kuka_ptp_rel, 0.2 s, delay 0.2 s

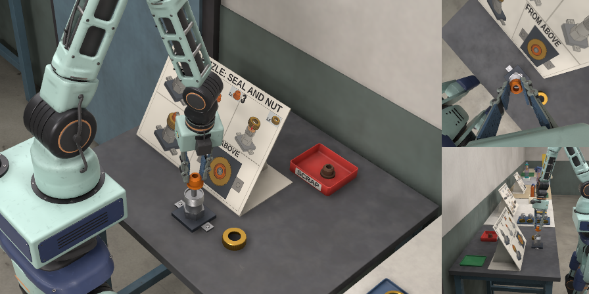R joints 1 22 -19 142 -129 -24 -131, 332 -45 951, 8 18 -98, 90 -43 0, 29. Torso joints 451. Base. Camera -503 -1013 2111, 52 55 -65, 74 -67 3

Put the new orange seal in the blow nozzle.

PTP_REL {A1 3.53, A2 2.92, A3 3.91, A4 -0.18, A5 5.55, A6 2.58, A7 -5.89}
GRIP(0.0)
